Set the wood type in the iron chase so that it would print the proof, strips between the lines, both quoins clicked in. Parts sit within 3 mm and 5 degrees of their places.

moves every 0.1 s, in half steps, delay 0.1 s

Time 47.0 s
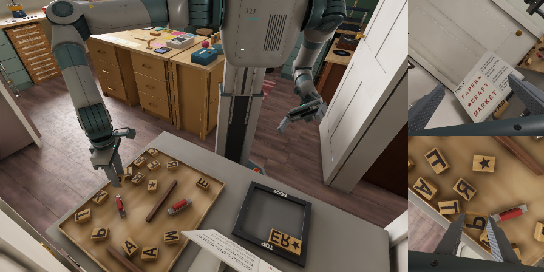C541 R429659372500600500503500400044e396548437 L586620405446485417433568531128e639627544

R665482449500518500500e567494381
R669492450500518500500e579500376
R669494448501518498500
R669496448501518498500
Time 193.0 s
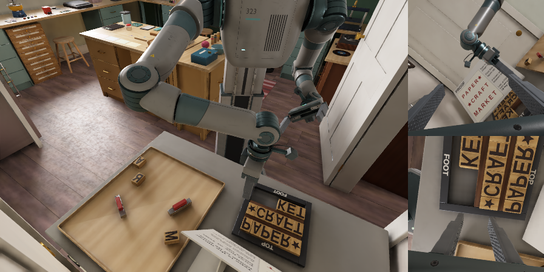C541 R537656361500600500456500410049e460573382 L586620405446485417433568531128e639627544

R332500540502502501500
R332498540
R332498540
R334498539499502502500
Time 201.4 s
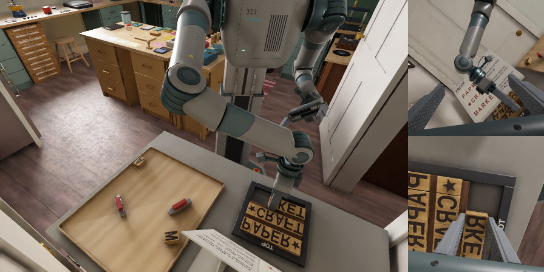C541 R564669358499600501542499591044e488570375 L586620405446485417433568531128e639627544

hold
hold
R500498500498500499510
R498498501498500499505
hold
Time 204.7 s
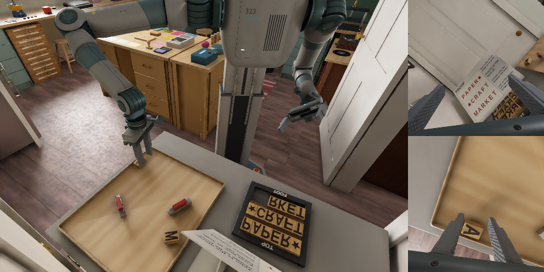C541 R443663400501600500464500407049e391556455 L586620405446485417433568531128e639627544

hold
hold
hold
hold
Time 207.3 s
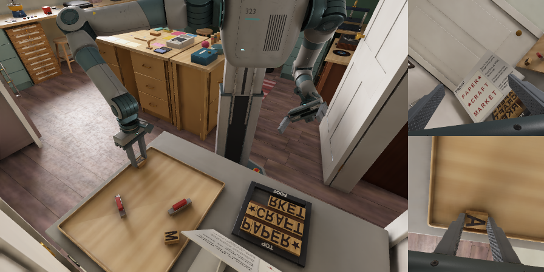C541 R437670403500600500449500414044e391556457 L586620405446485417433568531128e639627544

R504462501499500502490
R520444495
R542436489
R579440476500498500500
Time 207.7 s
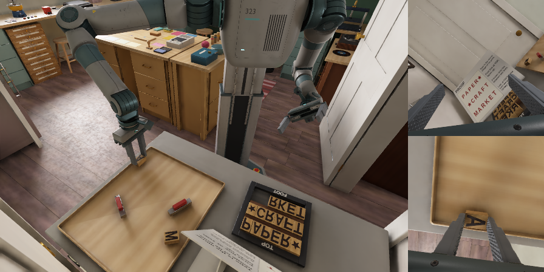C541 R437665402500600500449500414044e390555459 L586620405446485417433568531128e639627544

R611448463e522514417
R634464455502496501500e536522381
R646478450502496501500e549528362
R652490450500496500500
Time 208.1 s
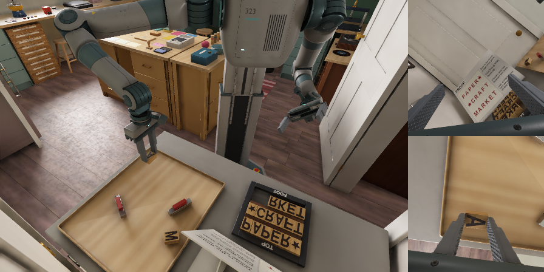C541 R452656397500600500449500414044e393557448 L586620405446485417433568531128e639627544

R656494451500496500500
R656496451498496499500
R656498451499496498500e601540361
R657498449499496498500e608532367
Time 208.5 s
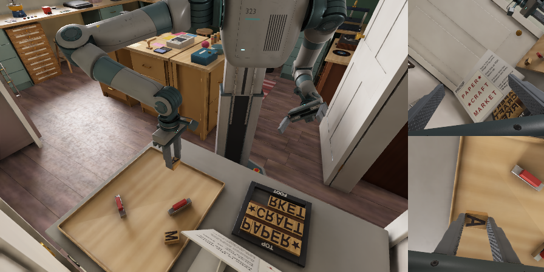C541 R477655389499600501451500413044e405563424 L586620404446485417433568531128e639627544

R657498449
R657496449498496499500
R656498451500496500500
R656502451500496500500
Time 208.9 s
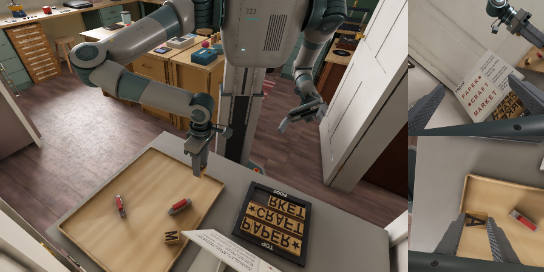C541 R502655380500600500453500412044e423569403 L586620404446485417433568531128e639627544

R657506449498496499500e644522410
R656512451498496499500
R654518450498496499500
R650522451499496498500
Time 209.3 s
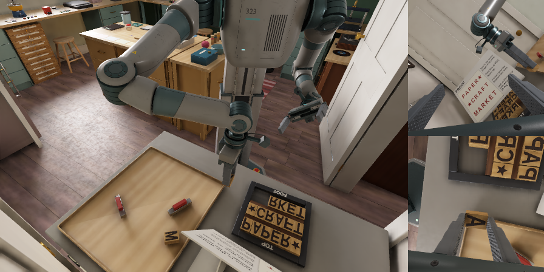C541 R528657372499600501455500411044e447573387 L586620404446485417433568531128e639627544

R640524455499496498500
R616518463
R586514473
R550508484496498499500
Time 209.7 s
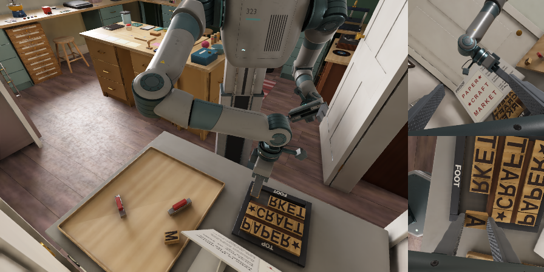C541 R551660364500600501457501410044e470577380 L586620404446485417433567531128e639627544

hold
hold
hold
hold
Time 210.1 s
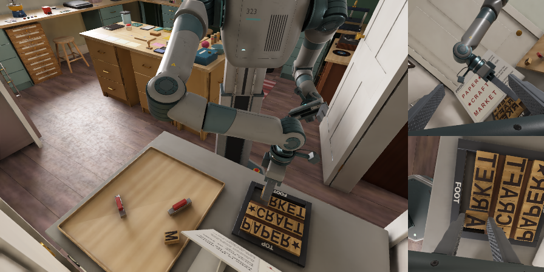C541 R558662362500600500458500409044e476578379 L586620405446485417433568531128e639627544

hold
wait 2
R497498503
R495498503
hold
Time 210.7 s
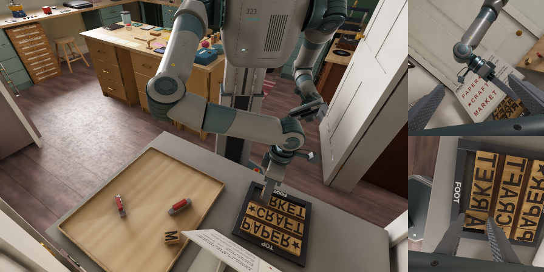C541 R558662362500600500458500409044e476578379 L586620405446485417433568531128e639627544

R498498501502500501500
hold
hold
hold
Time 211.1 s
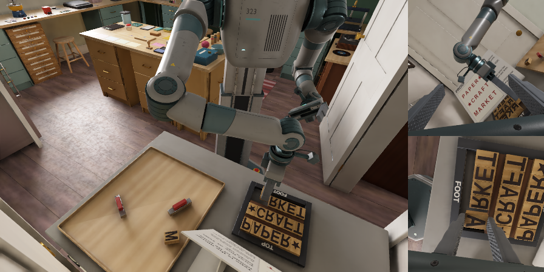C541 R557662362500600500458500409044e476578379 L586620405446485417433568531128e639627544

R499518502498500499500
R499536502
R499544504
R500536500
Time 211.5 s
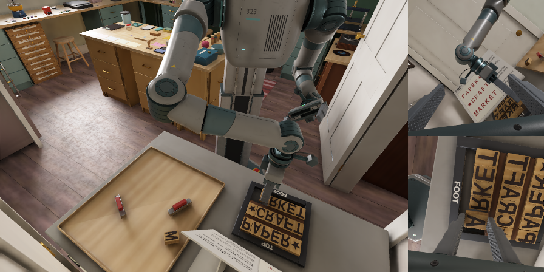C541 R557665362500600500458500409044e476580379 L586620405446485417433568531128e639627544

R501524496
R503514490
hold
R502500494
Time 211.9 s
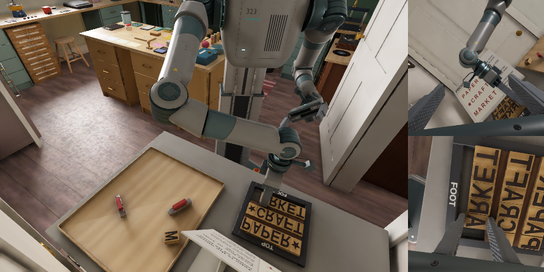C541 R558669361500600500458500409044e477582380 L586620405446485417433568531128e639627544

hold
hold
hold
R500498500498500499510
R499498502498500499505
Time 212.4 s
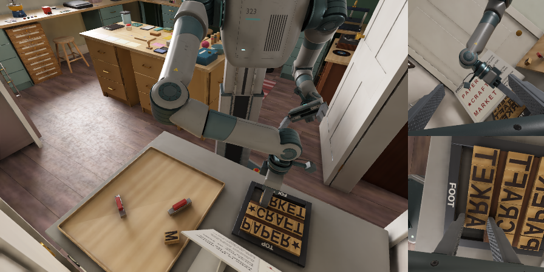C541 R558670361500600500458500409046e478582380 L586620405446485417433568531128e639627544

hold
hold
R498492501
R499484502
R499474502
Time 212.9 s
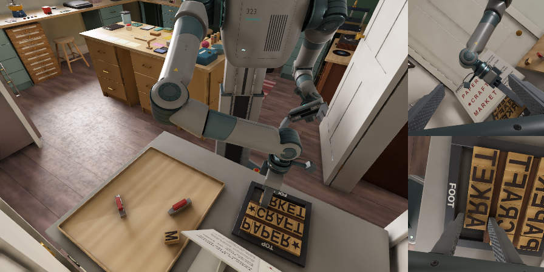C541 R558670361500600499458499409049e477582380 L586620404446485417433568531128e639627544

R496468501500498500500
R483456495500486500500
R462448488500470500500
R430446477500444500500
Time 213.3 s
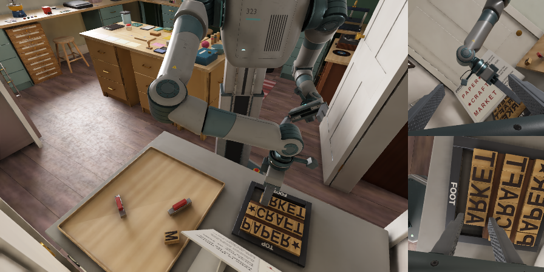C541 R557665360500600499459499409049e476580379 L586620405446485417433568531128e639627544

R401454467502420501500
R379468464502400501500
R369480463502390501500
R365490464500384500500e402452526
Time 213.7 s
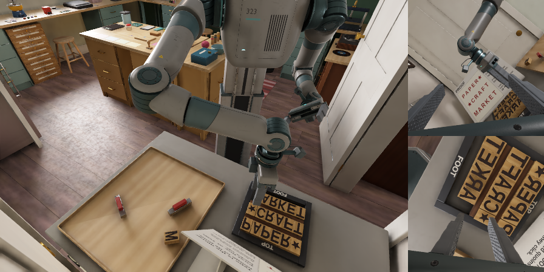C541 R544657355500600499497499400049e464571380 L586620405446485417433568531128e639627544

R365494462500384500500e409460530
R366500460499384502500e415464533
R367506456499386502500
R366514452499390502500
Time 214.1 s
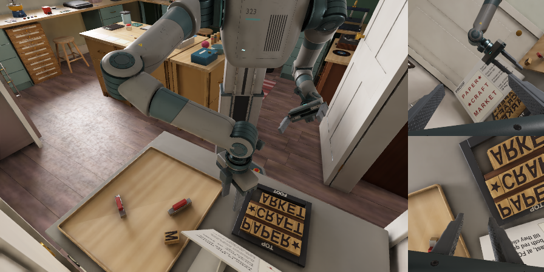C541 R522656349500600499558499419049e448565384 L586620405446485417433568531128e639627544

R366520445499394502500
R365524439500398500500
R365526431500402500500
R374524429499410502500
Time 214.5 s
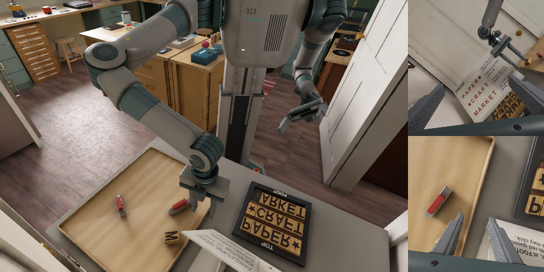C541 R500660340500600500594499467049e438562390 L586620405446485417433568531128e639627544

R393520436499426502500
R422514452499446502500
R454506471
R478500488498486501500
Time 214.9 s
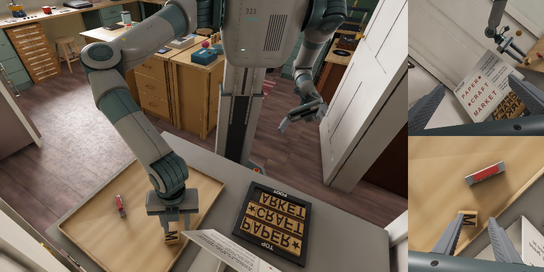C541 R481664329501600500599499511049e435564392 L586620404446485417433568531128e639627544

hold
hold
hold
R502498501
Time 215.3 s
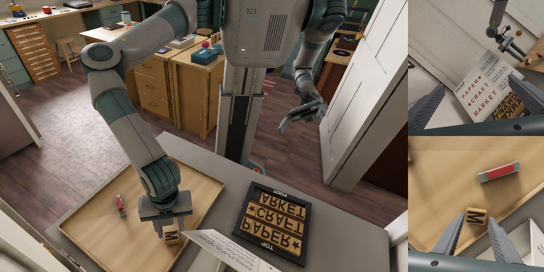C541 R479664327500600500599500517049e434564393 L586620405446485417433568531128e639627544

hold
R504498501
R506498502
hold
R504498501
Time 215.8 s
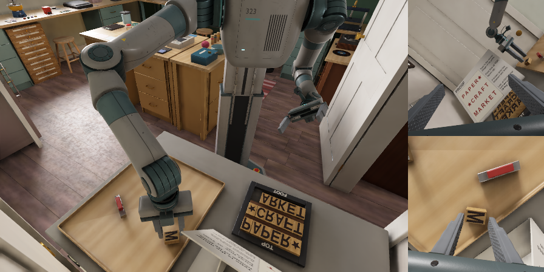C541 R479664327500600499599500517049e435564392 L586620404446485417433568531128e639627544

hold
hold
R498502501500498500507
R495510503502498501500
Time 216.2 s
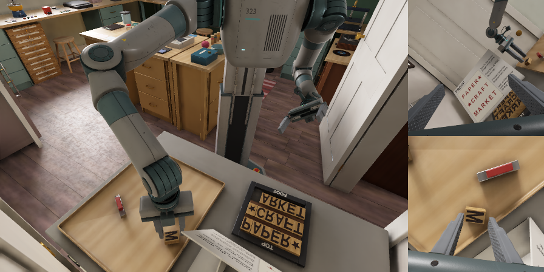C541 R479664327500600499599500517051e435564392 L586620405446485417433568531128e639627544

R495524503
R499532504
R501528504
hold
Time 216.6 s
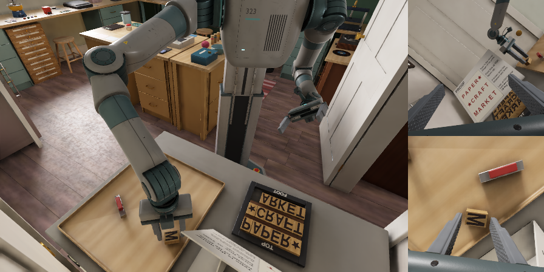C541 R478668327500600501598500518056e436566392 L586620405446485417433568531128e639627544

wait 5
R499496502
hold
hold
R499498502500500500481
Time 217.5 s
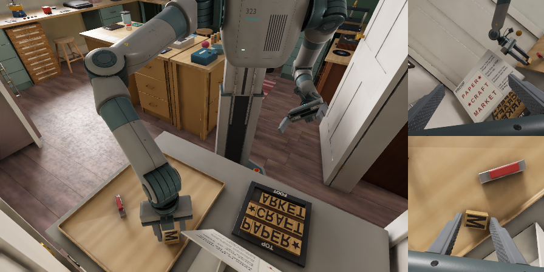C541 R478669327500600500598500518056e436567392 L586620405446485417433568531128e639627544

hold
hold
hold
hold
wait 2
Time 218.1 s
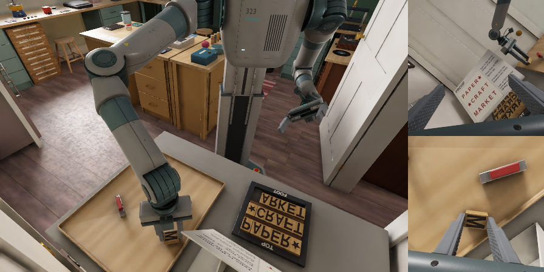C541 R478669327500600501598500518044e436567392 L586620405446485417433568531128e639627544

hold
R501488502500500500490
R501470502
R512452509500508500500
R533438525500520500500
R560438547500542500500
